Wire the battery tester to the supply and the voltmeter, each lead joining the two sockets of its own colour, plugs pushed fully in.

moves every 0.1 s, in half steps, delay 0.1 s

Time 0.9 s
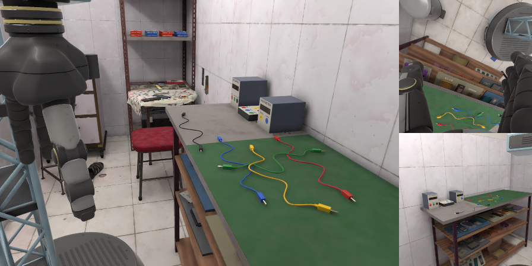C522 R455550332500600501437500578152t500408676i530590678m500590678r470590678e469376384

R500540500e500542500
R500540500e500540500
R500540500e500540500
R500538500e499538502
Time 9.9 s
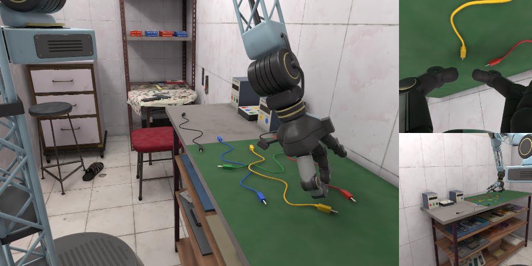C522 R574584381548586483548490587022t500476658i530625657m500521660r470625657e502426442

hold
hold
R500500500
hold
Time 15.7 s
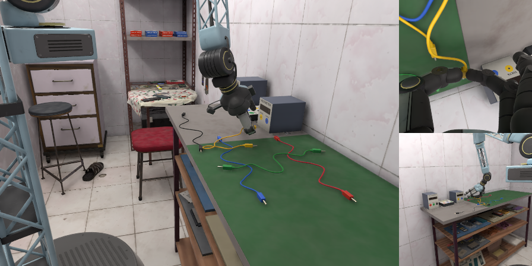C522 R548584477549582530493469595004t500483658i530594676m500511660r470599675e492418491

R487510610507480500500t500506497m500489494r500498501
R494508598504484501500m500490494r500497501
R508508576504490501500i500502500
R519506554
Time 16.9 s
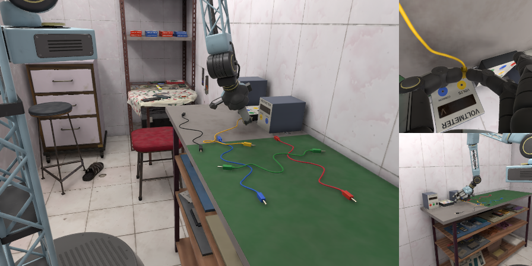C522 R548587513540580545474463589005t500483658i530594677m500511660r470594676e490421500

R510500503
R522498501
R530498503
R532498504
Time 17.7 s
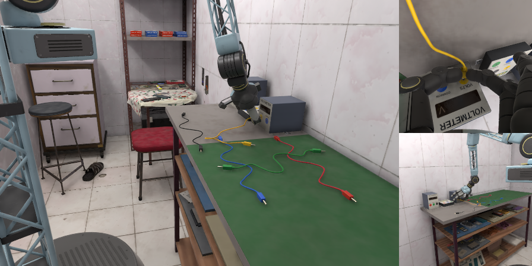C522 R558587514540580545474463589005t500483658i530594677m500511660r470594676e492423498

R506500502
Rm500489494
Rt500508496m500487492
Rt500509495m500485491
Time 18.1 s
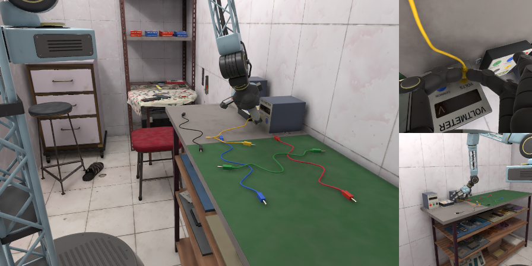C522 R558587514540580545475463589005t500483658i530594677m500511660r470594676e492423498

Rt500510494m500483489
Rt500512494m500481488
Rt500513493m500479486
R504498501
R506498502
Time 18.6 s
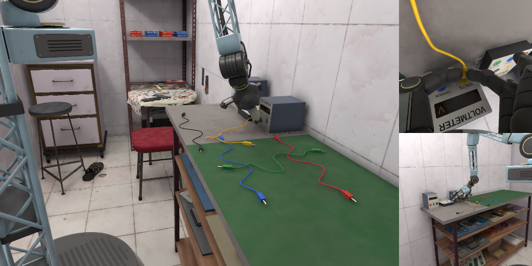C522 R558587514540580545474463589004t500483658i530594677m500511660r470594676e492423498

R506500502
hold
hold
hold
R506500502t500511494m500481488
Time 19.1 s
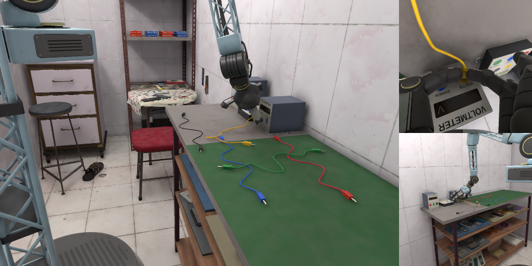C522 R559587515540580545474463589004t500483658i530594677m500511660r470594676e492423498

R510502503t500512493m500480487
R512504504m500479486
R512504504
R514500505
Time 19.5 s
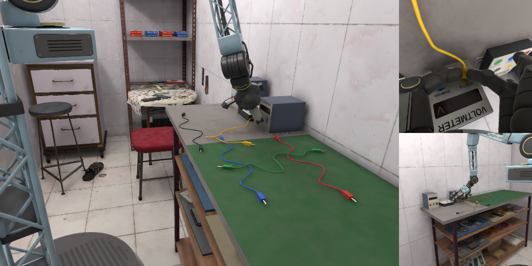C522 R560587515540580545474463589004t500483657i530594677m500511660r470594676e493424498

R515498506
R515502506
R511506508
R514504505
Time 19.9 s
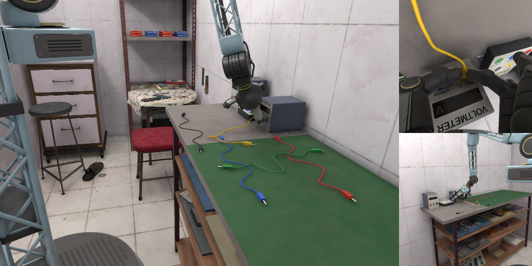C522 R561587515540580545474463589004t500483657i530594677m500511660r470594676e493424497

R516500502
R516502505
R517504508
R517504508
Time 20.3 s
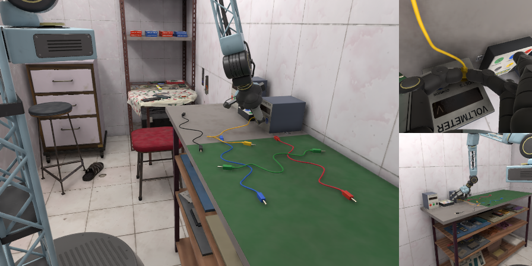C522 R561587515540580545474463589005t500483657i530594677m500511659r470594676e493424497

hold
hold
R508502503t500507497m500489494
R501498498t500499500m500499500
R500494497m500501500
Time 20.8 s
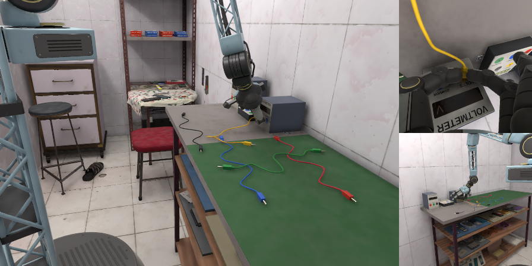C522 R561587515540580545474463589005t500483657i530594677m500511659r470594676e493424497

R502488494t500499500
R500470487t500499500
R492454477500502500500t500497500i500507497m500504500r500507497
R469444462497512500500t500494500i500516491m500508500r500515492
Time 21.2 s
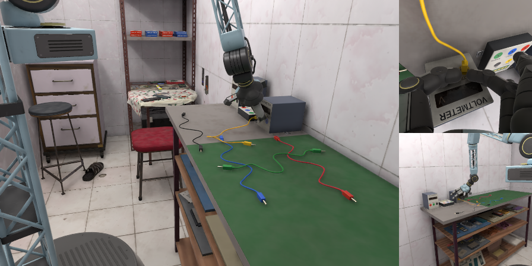C522 R562582513541580545475463589007t500481657i530594677m500512659r470594676e492421496

R449446449497522500500t500494501i500522487m500509501r500517491
R441460448496536499500t500496501r500516490
R445480451493548500500t500499501i500514490r500515489e448472566
R447492455489552502500i500509493r500512491
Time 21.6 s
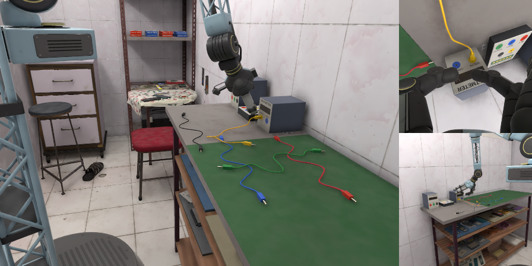C522 R552572502549580534494465593021t500476658i530616664m500521660r470614666e484409496

R444496455489554502500
R442496451489556502500i500503497r500504497
R440500450490556503500
R442504451490556503500i500503497
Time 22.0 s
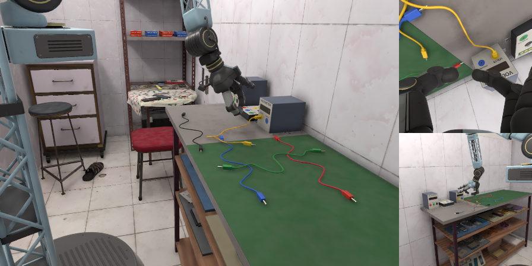C522 R540571491556583507531471590022t500476658i530622659m500521660r470624657e472406513

R442506451489556504500i500504496
R443506452491556506500r500501499
R443508452492558507500
R443512452492558507500i500503497
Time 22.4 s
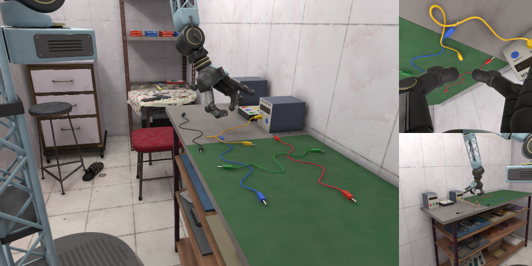C522 R527572479550585481566477571022t500476658i530622660m500521660r470623658e462408527

R443514452491556508500r500502498
R444516455494556508500
R445520453496554509500
R447528455496550509500i500503497
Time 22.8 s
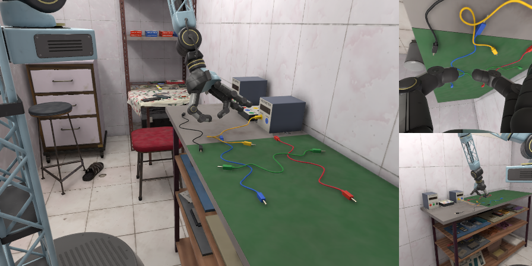C522 R515575468532586460591484539022t500476658i530621660m500521660r470623659e455414538

R450534457497546508500
R463538470498532506500
R480536483499514504500i500503497
R493528492499504502500
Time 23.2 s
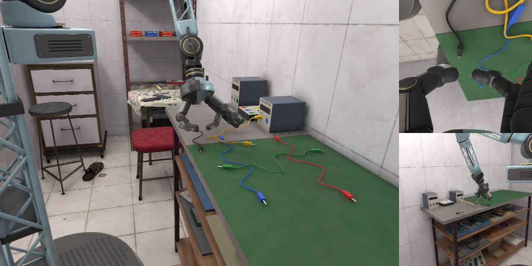C522 R505583460515586452599489512022t500476658i530620661m500521660r470623659e458423542

R497518498i500503497
Ri500503497
Ri500506495
hold
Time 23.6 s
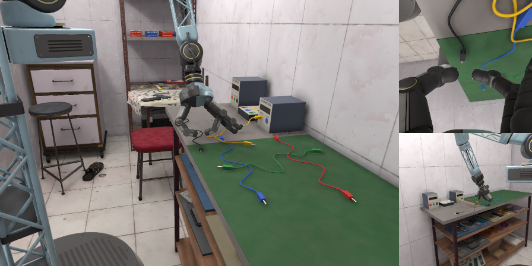C522 R504586459515586451599490511022t500476658i530618663m500521660r470623659e461427543

R500500500i500505496
R500502500i500503497
R500510500500502500500
R501520498500504500500
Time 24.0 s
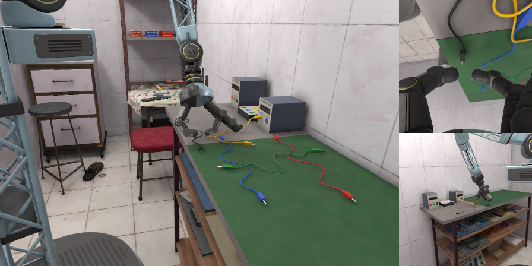C522 R504586459515586451599490511022t500476658i530623658m500521660r470623659e461427543

R503532500500506500500
R503538500503506500500
R501536498503504500500
R501530498500502500500
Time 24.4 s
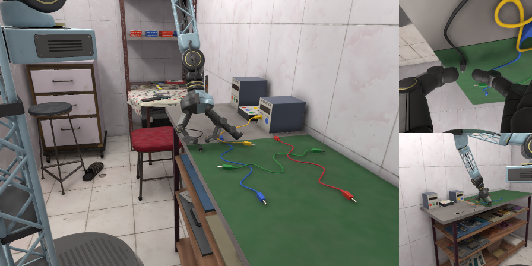C522 R505594459512586451599490507022t500476658i530625657m500521660r470623659e464433543

R502520501
R499512502
hold
hold
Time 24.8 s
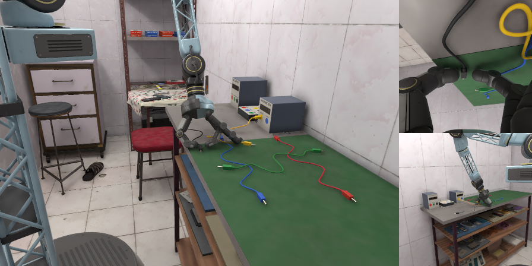C522 R505597459512586451599490506020t500478656i530625657m500521660r470623659e466437543

Rt500499502m500499500r500502498
R503504500t500503502m500495500
R503506500
Rt500503501m500495500
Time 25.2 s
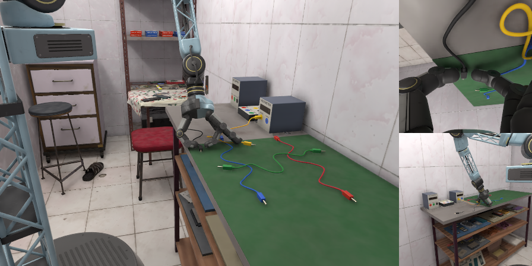C522 R505597459512586451599490507017t500479657i530625657m500519660r470622659e466437543

Rt500502501m500495500
Rt500502501m500495500
Rt500502502m500495500
R503502500t500498501m500499499
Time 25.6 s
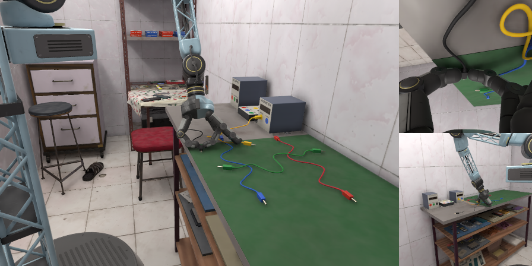C522 R505597459512586451599490507009t500482656i530625657m500514660r470622659e467437543

R503494500t500502499i500497503m500492495r500501499
R503484500t500507496i500493506m500485490r500497502
R500474500t500510495i500493506m500484490r500493505
R498470499t500506497i500492506m500490495r500492506
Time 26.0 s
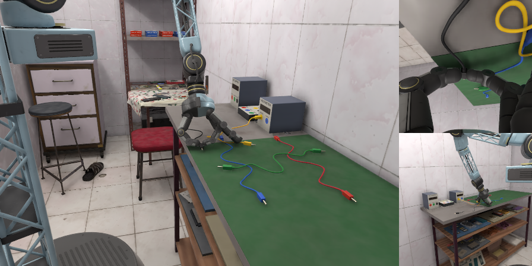C522 R505595459512586451599490506006t500482656i530620661m500511659r470618663e466435543

R500468500t500505499i500492506m500492497r500494504
R500466500i500492506
R498470499t500505498i500492505r500501500
R498474499t500507497i500492505m500490495r500503498
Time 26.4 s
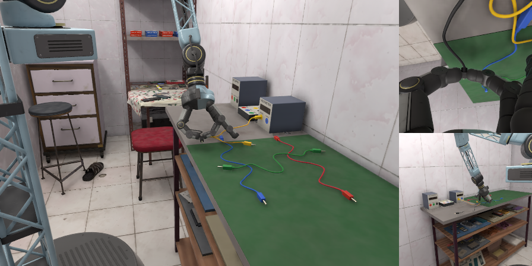C522 R505588459512586451599490507006t500482657i530611668m500511660r470605672e463429542

R500486500i500492505
Ri500492505r500500499
R502500501i500494503m500490495r500498501
Ri500497501r500496502
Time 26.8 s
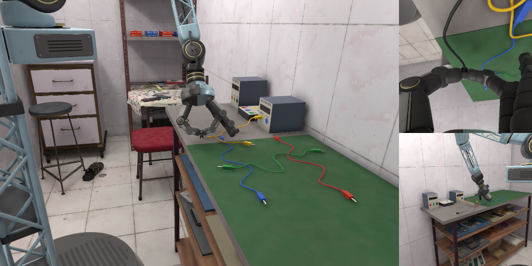C522 R505585459512586451599490506005t500483657i530601674m500511660r470607671e461427542

Ri500498501r500494503
R502494501i500497501
R504486505r500495503
R512476517504506501500r500495502
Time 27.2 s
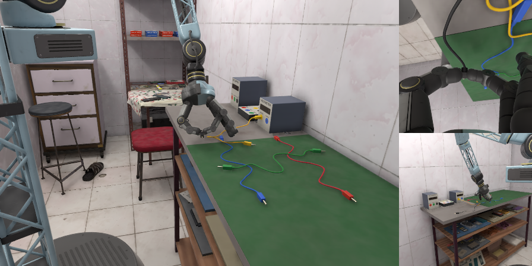C522 R505584459512586451599490507005t500483657i530597675m500511660r470601673e460426542

R524468531510512500500i500498501
R538466546520524500500m500489495
R543466555528536499500m500490496r500498501
R547470558535542496500m500489495
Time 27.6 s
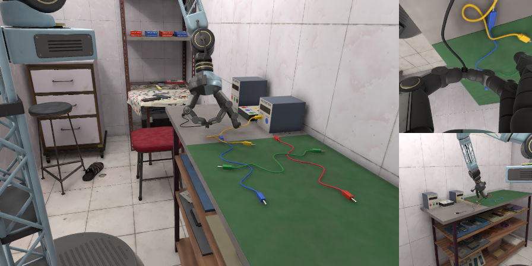C522 R511578468506591459599490492005t500483657i530595676m500511660r470596675e459418538

R547476558536544495500t500508496m500487493
R547478558534544491500t500509494m500486491
R547480558534544488500t500511494m500484490e523456422
R545480559534542485500t500512493m500482489e521458423
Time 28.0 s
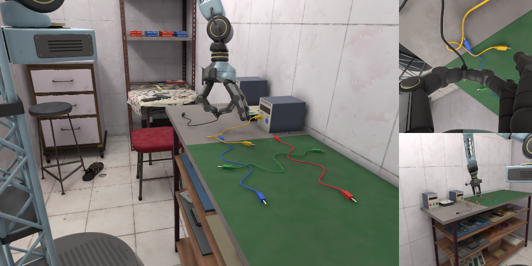C522 R521572481501598481591491459004t500483657i530595677m500511661r470595676e465406522

R547482558533542482500t500513492m500480487e519460422
R545484559531544478500e519462419
R542484557528542479500t500514491m500478486e518464416
R532488541520532483500e515474426
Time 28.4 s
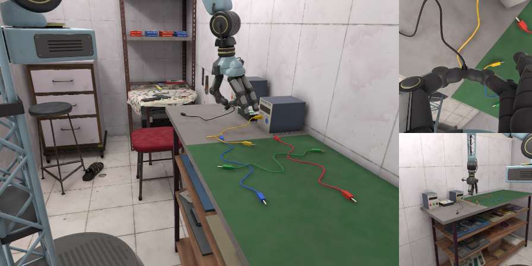C522 R531569495512599502572493431004t500483657i530595677m500511661r470595676e469398508

R521492526512520487500e513482442
R514496521508514489500e512488451
R514496521510514490500t500512494i500499500m500483490r500499500e515490451
R516498519510514490500t500508496i500497501m500488494r500497501e522492434
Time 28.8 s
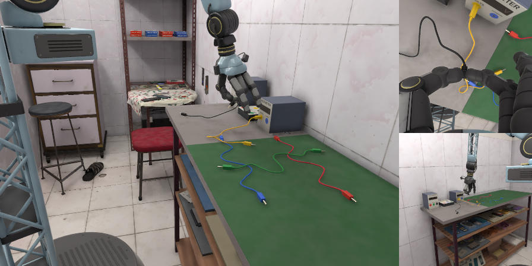C522 R535567501522597509559494420004t500483657i530595677m500511661r470595676e471394497

R515496516507514490500t500507496i500499500m500489494r500498501
R508500513505514494500t500508495m500488493r500501500
R506498512505512494500t500507496i500501499m500489494e529504404
R512494517506510492500e526508412
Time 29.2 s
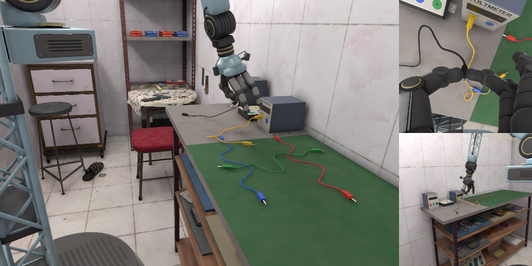C522 R538567505528595510550494414004t500484658i530593677m500511662r470594677e476393481

R516494519506510492500i500501500e523510427
R515494516506510492500i500501500e522512441
R514496515506510492500t500507495e518512453
R511496516506510492500e515514464
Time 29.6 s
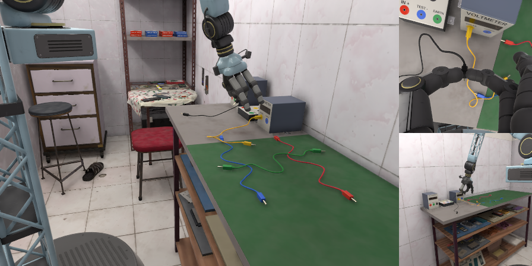C522 R541565509535593511543495410004t500484658i530594676m500511662r470594677e481395467

R511498516504510491500e514516471
R522496531508520483500e523526472
R537492550510534473500e533538490
R546490562510542467500t500508495m500487493
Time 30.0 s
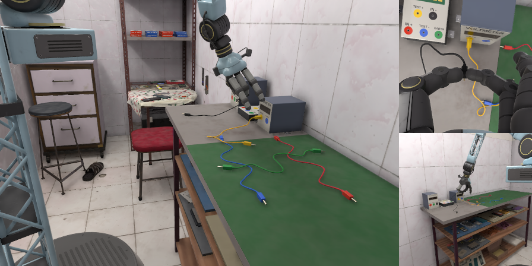C522 R545564514546588510530496405004t500484658i530594676m500511662r470594677e485399461

R546490565508542463500t500510494m500485491
R546492565505542464500t500511493m500483490
R547494563500544463500t500512492m500481488
R546498565498544463500t500514491m500479486
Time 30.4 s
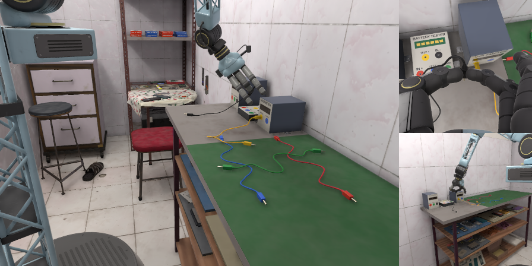C522 R556562527567574497497498400004t500484658i530594676m500511662r470594677e492409470

R545500567495542464500m500478486e517580613
R545504567492538467500e514590611
R545510567490532473500
R534522551493520482500t500514492m500476484
